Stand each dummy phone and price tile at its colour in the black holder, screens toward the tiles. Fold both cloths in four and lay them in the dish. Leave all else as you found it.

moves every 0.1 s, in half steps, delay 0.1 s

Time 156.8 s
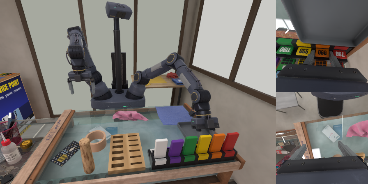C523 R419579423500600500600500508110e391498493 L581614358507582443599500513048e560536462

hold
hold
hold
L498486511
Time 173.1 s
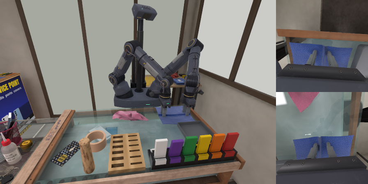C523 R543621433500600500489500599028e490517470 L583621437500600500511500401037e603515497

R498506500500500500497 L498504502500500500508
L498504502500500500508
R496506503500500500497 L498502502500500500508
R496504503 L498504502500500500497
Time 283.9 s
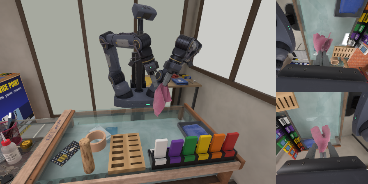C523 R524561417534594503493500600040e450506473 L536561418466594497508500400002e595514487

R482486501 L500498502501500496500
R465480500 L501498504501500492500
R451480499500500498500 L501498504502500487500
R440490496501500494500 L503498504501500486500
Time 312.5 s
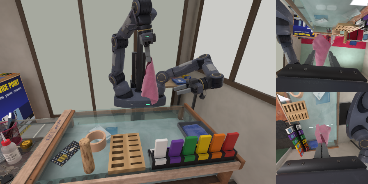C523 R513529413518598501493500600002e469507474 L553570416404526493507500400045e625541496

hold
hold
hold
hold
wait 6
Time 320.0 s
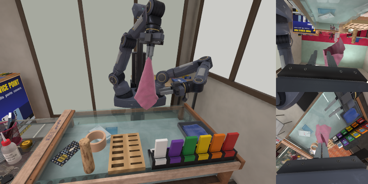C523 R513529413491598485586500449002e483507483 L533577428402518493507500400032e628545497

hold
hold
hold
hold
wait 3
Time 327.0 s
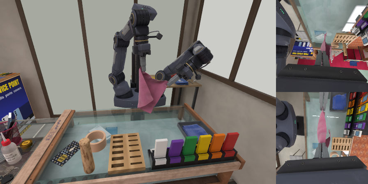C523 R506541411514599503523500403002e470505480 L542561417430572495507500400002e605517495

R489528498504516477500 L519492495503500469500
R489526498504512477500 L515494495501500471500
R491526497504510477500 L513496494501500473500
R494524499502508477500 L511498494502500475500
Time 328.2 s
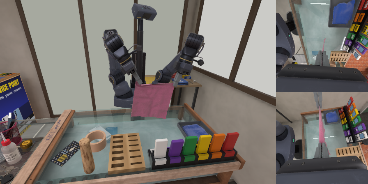C523 R504557409556583504508500400002e454502483 L549560412473596498507500400002e594514486

R496502503500500498500 L500500502
R498498502
hold
hold
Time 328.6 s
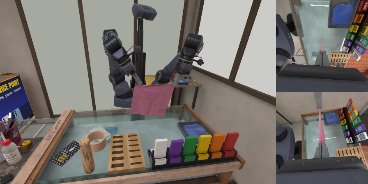C523 R504557409557582504507500400002e453502483 L549561412474597498507500400002e594514486

hold
hold
hold
hold
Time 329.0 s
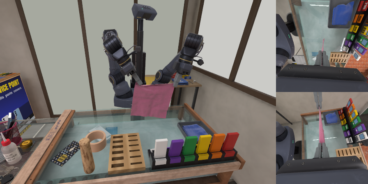C523 R504557409557582504507500400002e453502483 L549561412474597498507500400002e594514486

hold
hold
hold
hold
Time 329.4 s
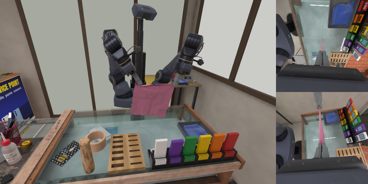C523 R504557409557582504507500400002e453502483 L549561412474597498507500400002e594514486

hold
hold
hold
hold
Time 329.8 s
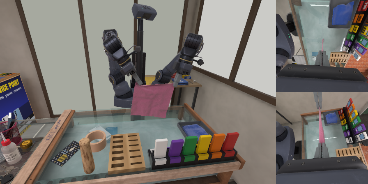C523 R504557409557582504507500400002e453502483 L549561412474597498507500400002e594514486

hold
hold
hold
hold
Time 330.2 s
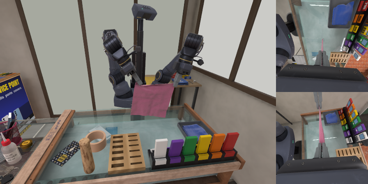C523 R504557409557582504507500400002e453502483 L549561412474597498507500400002e594514486

hold
hold
hold
hold
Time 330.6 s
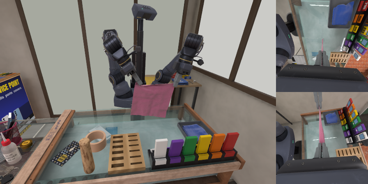C523 R504557409557582504507500400002e453502483 L549561412474597498507500400002e594514486

hold
hold
hold
hold
hold
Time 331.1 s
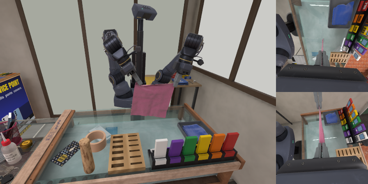C523 R504557409557582504507500400002e453502483 L549561412474597498507500400002e594514486

hold
hold
hold
hold
hold
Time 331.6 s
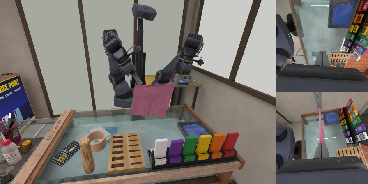C523 R504557409557582504507500400002e453502483 L549561412474597498507500400002e594514486

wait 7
R497498515 L499498514500500498500
R495500527500500498500 L497500527501500496500
R494500544 L496500543501500496500
R493502554501500496500 L493500554501500494500
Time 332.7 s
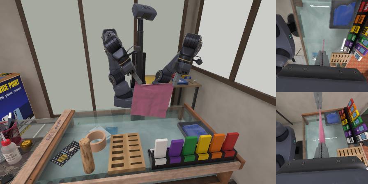C523 R503557412558581504507500400002e451501485 L549561416475597499507500400002e594513488

R494502560 L492502560
R492502560501500496500 L492504560501500494500
R493504562 L495504562501500494500
R492506560499500496500 L493504562501500494500
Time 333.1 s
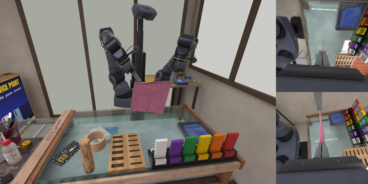C523 R502558424560580504507500400002e444499494 L548562428479598499508500400002e593508498

R493506564499500496500 L493506564501500494500
R493508566501500496500 L493508566501500494500
R493510566501500496500 L493510566501500494500
R495512564501498496500 L493512564501500494500
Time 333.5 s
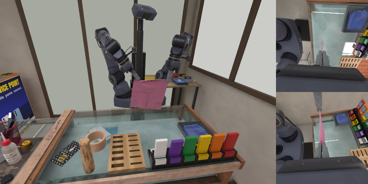C523 R501560437563578504507500400002e434499504 L547564441484599499508500400002e589504511

R494512560 L494512558
R494514556 L494514556
R495514554 L495514554
R494516548 L496514547
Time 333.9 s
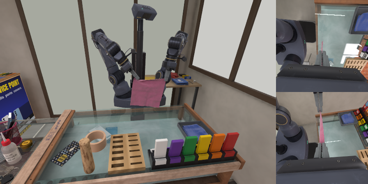C523 R500563450564577505508500400002e425501512 L545567453486599499508500400002e583501524

R496516533 L498516533
R499516516 L499518516
R502518498 L500518498502500500500
R501520484502500500500 L501518486504500499500
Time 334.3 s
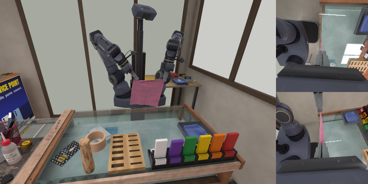C523 R500567455564577505508500400002e420503515 L545570459486599499508500400002e579500532

R501522473 L503520473504500499500
R502522467502502500500 L504522467504500501500
R503522461502502502500 L504522463506500501500
R504524457504500501500 L504522457506500501500
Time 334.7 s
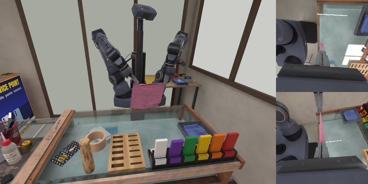C523 R500571449564577506507502400002e426501511 L545575453485599503508504400002e584501523

R504526455 L504524455508500501500e541524420
R504530457504500499500 L504526457508500501500
R503530461504502499500e555496454 L503528459508500501500
R501532461504502501500e552500452 L503530461510500500500
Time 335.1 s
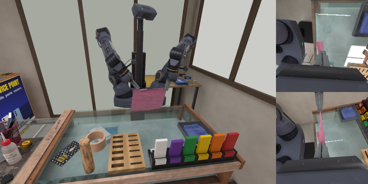C523 R501578439564576509508505400002e436499501 L546580443485598509508510401002e592506506

R504532463504500501500 L504532463510500500500
R503536461504500501500 L504534463510500500500
R504538463504500499500 L502536463508500501500
R502538463504500499500 L502536463508500501500
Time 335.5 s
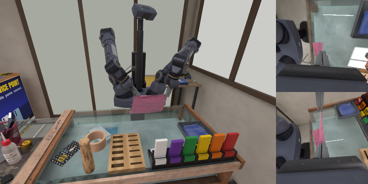C523 R502585431563577511508508401002e446499491 L547587434485597517508518402002e595512492

R502538463504500499500 L502536463508500501500
R502538465504500501500 L504536465508500501500
R502540463504500501500 L504538463508500501500
R504540463504502501500 L504538463510500500500
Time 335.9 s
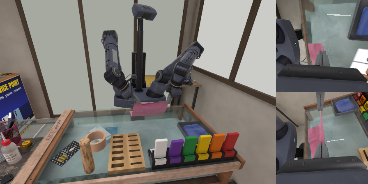C523 R502593423563576514508512401002e453503479 L547595426484596523507524403002e596519479

R504542463504502501500 L502540463510500500500
R502540463504500499500 L502540463510500500500
R502540463504500499500 L504538463511500502500
R502540463504500499500 L504538465511500502500
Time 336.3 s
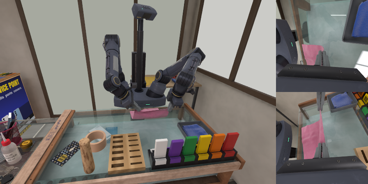C523 R503603413563576517508516402002e459511465 L548605417484593532507533406002e594530465

R504538465504500501500 L502536465508500501500
R502536465504500501500 L502534465508500501500
R502532467 L502530467508500501500
R503532469502502500500 L503530469506500499500
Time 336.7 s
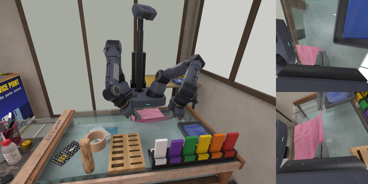C523 R504610406563576519508519402002e461517458 L549612410483591537507539408002e592537458

R501528471502502500500 L503526471504500499500
R501524473502500500500 L501524473504500499500
R500516480502500500500 L500516480
R500512488 L500512488
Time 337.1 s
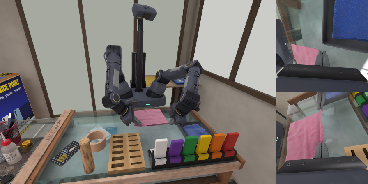C523 R504616400563575521508520402002e463524451 L549617404483590541507542410002e588545451

R501504496 L501504496500500500500
R500500500
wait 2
R498498500500500500520 L498496500500500500520
R499498496 L499494496
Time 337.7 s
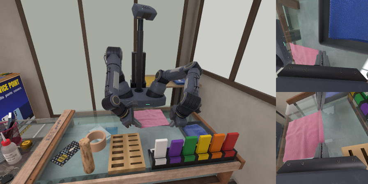C523 R504617399563575521507521402002e463526449 L549619402483590541507542410002e586547450

R501498492 L501494492
R501498486 L501494486
R500496480e512518488 L500494480
R502492477 L500492476
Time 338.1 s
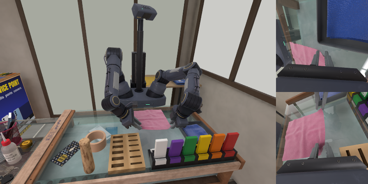C523 R504617397563575521507521402022e463527448 L550618400483590541507542410022e585548449

R504480475500498502500 L502482477498500500500
R500468480499498504500 L501472482496500501500
R498458488498498511500 L498460490492500499500
R497454496499498514500 L495456497487500498500
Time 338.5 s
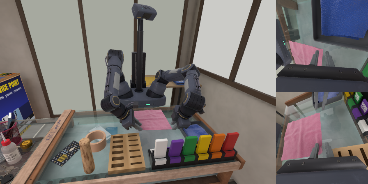C523 R505614391562576521508521403022e465529447 L550614395483590540507541409022e581550447

R498468502500498510500 L498470502
L498490502
hold
hold
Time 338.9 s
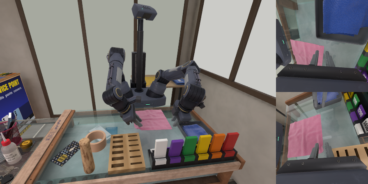C523 R504608391556580522507521403022e467527449 L550609394484592535507536407022e582546449

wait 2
L501498504
R501498504
hold
L500498502
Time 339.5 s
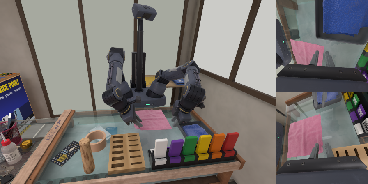C523 R504608391556580522507521403022e467527449 L550609394484592535507536407022e582546449

hold
hold
R497498507497498505524 L497496509496500499524
R497496515494496511500 L495494517493500497500e517484515
R494494523491494516500 L493492528489498496500e525472524
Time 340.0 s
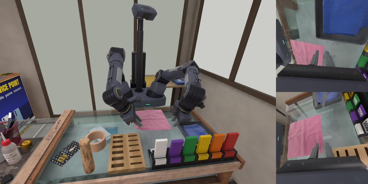C523 R504608391555581521508521402022e468526450 L549609395484593534507536407022e582545449

R491496530489494520500 L490496534486498492500
R490498534488494522500 L487496539484498493500
R491498538488494522500 L485496541484498493500
R491500540488494522500 L485498541484498493500
